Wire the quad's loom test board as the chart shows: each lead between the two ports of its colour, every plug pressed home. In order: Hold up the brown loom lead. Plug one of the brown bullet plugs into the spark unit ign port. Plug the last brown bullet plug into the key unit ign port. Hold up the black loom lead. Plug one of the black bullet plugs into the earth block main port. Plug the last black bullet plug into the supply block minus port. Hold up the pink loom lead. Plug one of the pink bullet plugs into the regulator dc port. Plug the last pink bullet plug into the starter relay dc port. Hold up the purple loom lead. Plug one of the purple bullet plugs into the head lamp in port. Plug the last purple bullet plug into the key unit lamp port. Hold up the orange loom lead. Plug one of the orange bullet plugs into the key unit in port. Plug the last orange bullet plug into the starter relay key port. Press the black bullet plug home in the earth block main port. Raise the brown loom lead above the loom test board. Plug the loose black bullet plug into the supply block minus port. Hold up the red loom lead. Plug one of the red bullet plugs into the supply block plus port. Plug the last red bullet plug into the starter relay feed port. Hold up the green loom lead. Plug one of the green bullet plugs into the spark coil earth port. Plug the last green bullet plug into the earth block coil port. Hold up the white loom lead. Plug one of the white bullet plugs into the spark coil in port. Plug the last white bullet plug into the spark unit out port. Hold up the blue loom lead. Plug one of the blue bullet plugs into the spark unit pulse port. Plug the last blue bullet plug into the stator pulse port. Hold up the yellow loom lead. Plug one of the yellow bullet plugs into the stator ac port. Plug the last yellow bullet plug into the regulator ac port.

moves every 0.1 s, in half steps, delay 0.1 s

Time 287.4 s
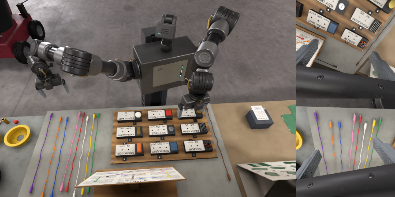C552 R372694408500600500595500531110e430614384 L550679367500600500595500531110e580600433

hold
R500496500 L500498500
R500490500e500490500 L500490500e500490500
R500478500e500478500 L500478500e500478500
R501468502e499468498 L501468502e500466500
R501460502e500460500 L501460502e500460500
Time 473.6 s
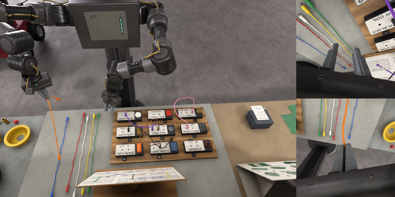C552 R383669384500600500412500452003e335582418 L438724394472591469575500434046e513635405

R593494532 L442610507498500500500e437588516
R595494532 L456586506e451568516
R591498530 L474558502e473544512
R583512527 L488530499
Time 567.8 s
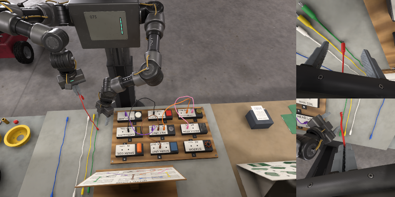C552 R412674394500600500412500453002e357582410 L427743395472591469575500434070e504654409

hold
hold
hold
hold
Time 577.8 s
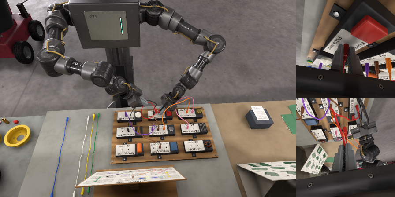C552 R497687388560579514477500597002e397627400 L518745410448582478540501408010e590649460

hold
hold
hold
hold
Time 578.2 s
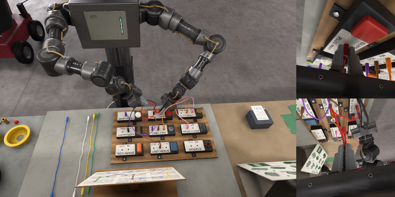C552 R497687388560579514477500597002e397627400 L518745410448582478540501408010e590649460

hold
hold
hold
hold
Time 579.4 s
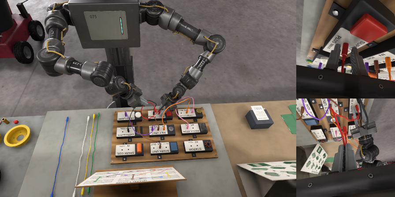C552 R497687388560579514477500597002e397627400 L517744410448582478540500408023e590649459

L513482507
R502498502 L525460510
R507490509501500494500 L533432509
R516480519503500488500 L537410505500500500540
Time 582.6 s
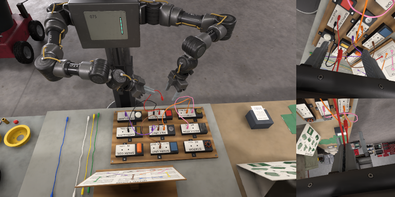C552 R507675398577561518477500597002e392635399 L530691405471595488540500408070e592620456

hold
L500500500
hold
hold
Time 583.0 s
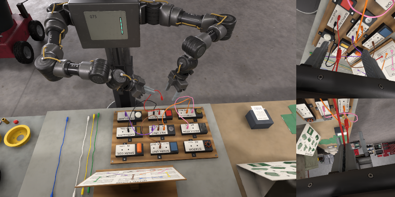C552 R507675398577561518477500597002e392635399 L530691405471595488540500408070e592620456

hold
hold
hold
hold
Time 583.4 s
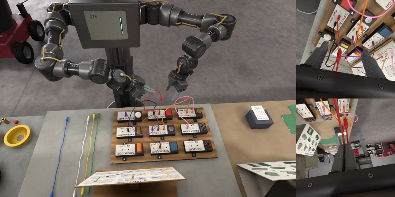C552 R507675398577561518477500597002e392635399 L530691405471595488540500408070e592620456

L482508500500500496474
L466516497501500494500
L457520492e471498455
Re500492498 L457518488502500496500
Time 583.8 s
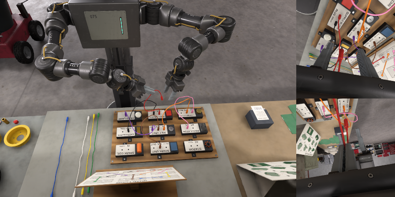C552 R507675398577561518477500597002e392635399 L524694405474596489540500408044e589620450

L463514488
L469510491
L483508496
L494502499
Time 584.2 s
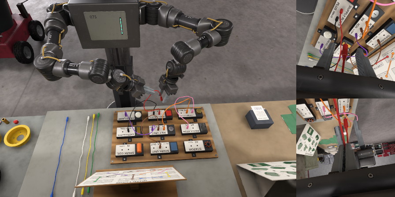C552 R506675398577561518477500597002e392634399 L518696402475596489540500408044e585620443

hold
L500498500500500500460
L498500500500500500460
L498500500500500500460
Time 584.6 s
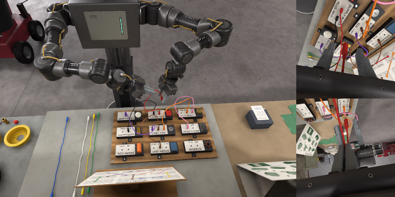C552 R507675398577561518477500597002e392634399 L518696402475596489540499408031e585620443

L500500500500500500469
hold
hold
hold
hold
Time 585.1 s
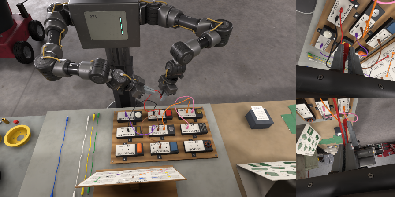C552 R507675398577561518477500597002e392634399 L518696402475596489540500408010e585620443

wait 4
L500500504
hold
L502500502
hold
L500500500
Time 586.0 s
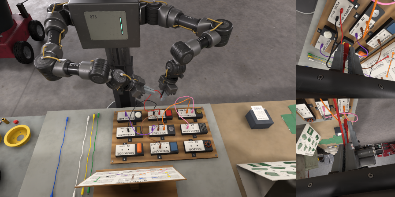C552 R507675398577561518477500597002e392634399 L518696403475596489540500408010e585620444

hold
R500500500500500500528
hold
hold
hold
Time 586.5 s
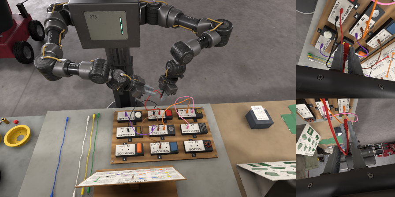C552 R507675398577561518477500597030e392634399 L518696403475596489540500408010e585620444

hold
hold
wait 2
R490494499 L509500507502494500500
R472486497 L524500520504484498500
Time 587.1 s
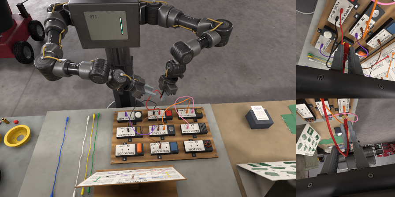C552 R507675398577561518477500597030e392634399 L518696403475596489540500408010e585620444

R445482491496498502514 L550498537506466495500
R418488488492494505500 L574498555507448493500
R402514487481484510500 L593502569507436493500
R397556490468474517500 L604506578505428493500
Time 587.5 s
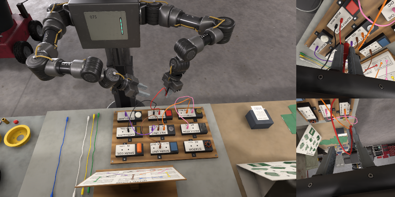C552 R494673395575564518474504597044e379631398 L530696411482597487564502423010e593621457

R399588490460464522500 L598528575498430498500
R400600488458460526500 L580562561488442505500
R402600487460458526500e474482501 L554594541479462510500
R406596487464458526500 L524610520473482513500
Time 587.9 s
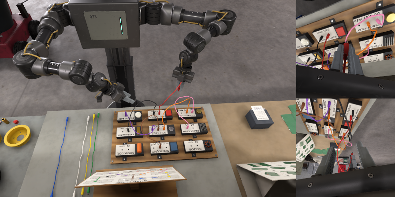C552 R473691393560579514449523583044e371628398 L548705425489597477591501459010e601626482

R404594487466458525500 L508610501471494511500
R400596488468456527500 L508600481475500508500
R398596488471452529500 L512584463480500504500
R398598488473450529500 L515568444
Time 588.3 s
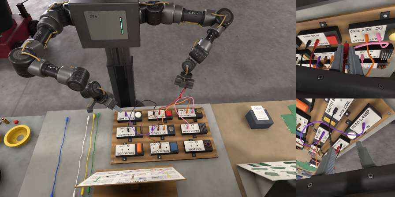C552 R453710391540591510422528556044e368628398 L551727424484590460593501464010e602632488

R398598488475448531500 L512556439496502500500
R398598488479448530500e512510499 L509540445e489518445
R400592488483450530500 L505526463
R408584489485452530500 L502510482
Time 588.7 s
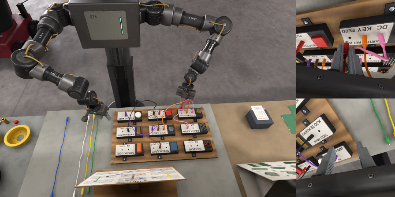C552 R432731388518598505403517519044e369631398 L554737414483589458593500463010e600636479

R421572492488458525500
R445550493494470519500e506530503
R466532497497482512500e498530504
R486514499
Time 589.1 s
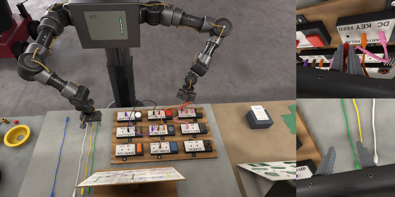C552 R418744386501600501400501492044e371636399 L554738412483589457593500463010e599636478

R496504498
hold
hold
hold
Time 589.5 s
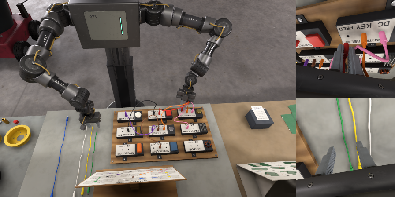C552 R417745386500600500400500491044e371637399 L554738412483589457593500463010e599636478

hold
R500500502
R502500502
hold
hold
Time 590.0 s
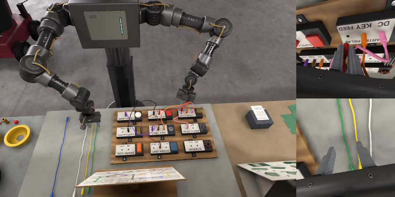C552 R417745386500600500400500491044e371637399 L554738412483589457593500463010e599636478

hold
R500520498498504500480
R502542496498508500500
R502556498500508500500
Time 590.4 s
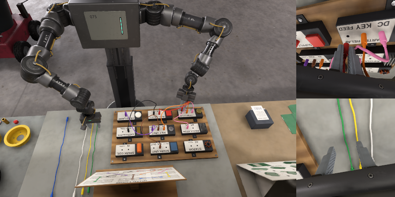C552 R417749386500600500400500494032e372640399 L554738412483589457593500463010e599636478

R502554496 L500502500
R500542498500502498500 L502512500
R500526500498502498476 L502524502
R498512500 L500528502
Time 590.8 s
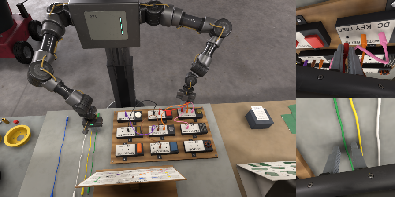C552 R418758386500600500400500496010e374647401 L554740412483589457593500463010e599637477

R500504500 L500526502
L500524498
L500526500
L500524500
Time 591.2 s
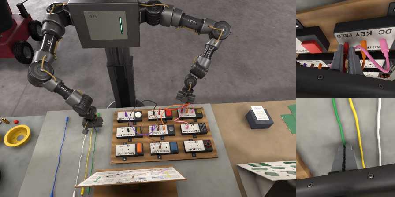C552 R418758386501600499400501496003e374648401 L554744412484588456593499463010e598639476

hold
hold
hold
L500504502
L500496502
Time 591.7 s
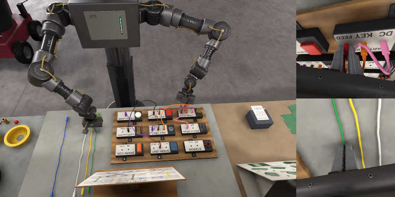C552 R418758386501600499400501496003e374648401 L554744412483589456593499463010e598639475

L500494502
R500502500500500500500
hold
hold
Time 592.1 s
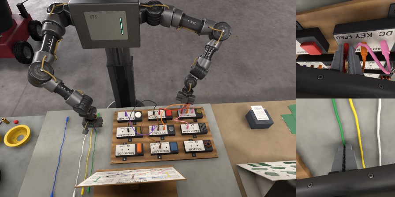C552 R418758386500600500400500496003e374648401 L554744412483589457593500463010e598639475

R500480500 L500498500500500500513
R500454500500498500500 L500500500
R496420502500494500500
R495396507500488500500 L500496502
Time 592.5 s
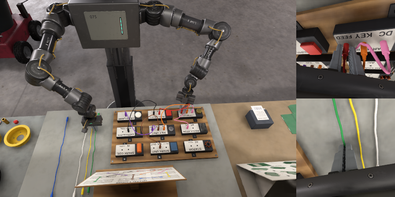C552 R417749386500600499400500494003e371641400 L554744412483589457593500463023e598639476

R491378511500480500500 L503480510
R488370517502472502500 L508460519
R486368521502470502500 L510434525504500500500
R486368523502468500500 L510412525510500497500
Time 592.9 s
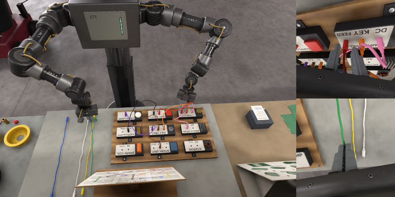C552 R415724389500600499403500477003e364622399 L556737416483589458593500463023e600635481

R486366521502466500500 L508388515518500494500
R486370519502468500500 L507372509525500490500
R487384515502474502500 L504364504531500487500
R491402511502480502500e486420521 L494368499531502487500e487454431
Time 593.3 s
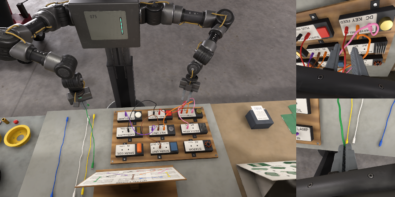C552 R413698393500600500410500457003e358603402 L557712418488595472593500463023e601627483

R495414507e490430521 L458386484527504487500e474446394
R498428502500496500500 L421414472521508490500e457428368
R500444500 L388450461515512492500e437418351
R498460498 L373478454508512495500e422420357
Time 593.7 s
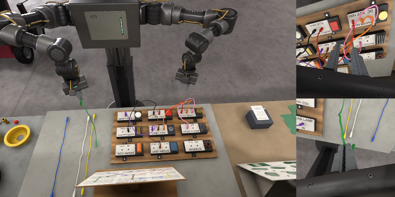C552 R412683394500600500412500452003e356591406 L543694413494599486591500458023e593614459

R498468498 L365494453502512500500e409438366
R500472500 L365498457500514500500
R502474502 L364498463500514500500
R500480502 L362500469500514502500
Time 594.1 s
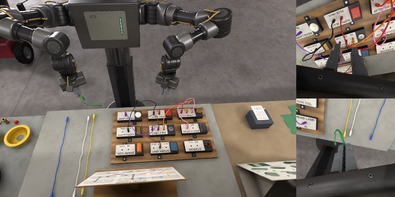C552 R412677394500600500412500452003e356587408 L516693404494599488587499450023e573604433

R500484500 L359502473500514502500e383490407
R498488500 L359500477500514502500e376488420
R498492500 L358498482500514500500
L358500488500514502500
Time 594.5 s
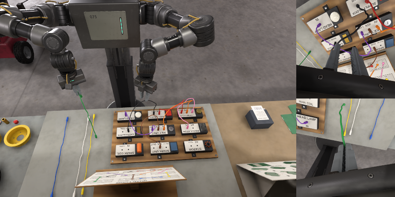C552 R412674394500600500412500452003e356585409 L487693399492599489581500442023e548602415

L361506491498514502500
L363516493494512505500e380512461
L373544494489510509500e398546468
L383572495481508516500
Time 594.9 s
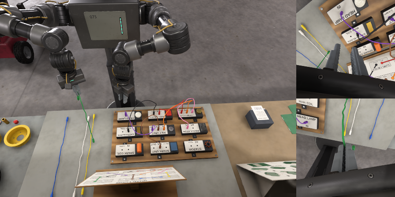C552 R412674394500600500412500452003e356585409 L459697397489598487576500435023e523606406

L403598499478504520500
L421612498474502523540
L431620497478500520540
L437620494483500514540e463618508
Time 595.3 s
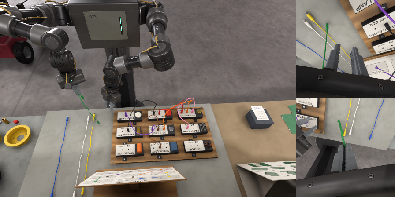C552 R412674394500600500412500452003e356585409 L440719397475593473575500433032e512630404

L441616492491500509538e457604514
L447604491e455584516
L461578492
L475554494498500500500
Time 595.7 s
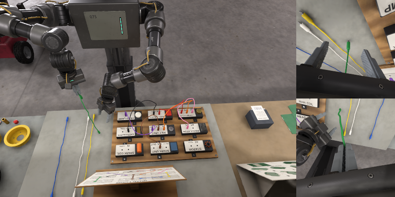C552 R412674394500600500412500452003e356585409 L428740395472591469574501433070e503647407

L493526495
hold
L504500500
hold
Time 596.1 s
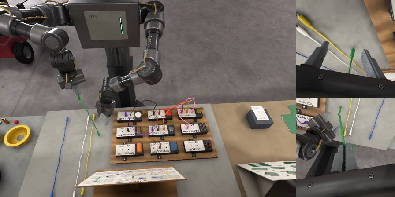C552 R412674394500600500412500452003e356585409 L427743395472591469574500433070e502650408

R500500500
hold
hold
hold
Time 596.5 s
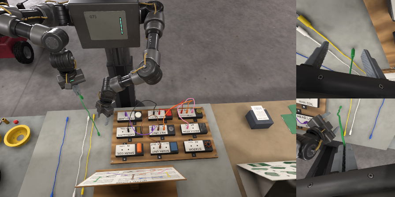C552 R412674394500600500412500452003e356585409 L427743395472591469575500433070e502650408

hold
L500500500
hold
hold
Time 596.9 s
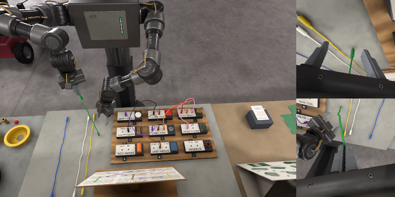C552 R412674394500600500412500452003e356585409 L428743395472591469575500433070e502650408

hold
hold
hold
L498510482498500502474
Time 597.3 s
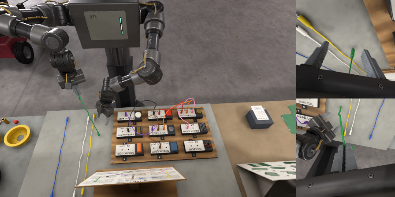C552 R412674394500600500412500452003e356585409 L427743395472591469575500433070e502650408

L497522464496498504500
L495532448494498505500
L492534442492500505500e493520507
L487532445494500505500e485518508
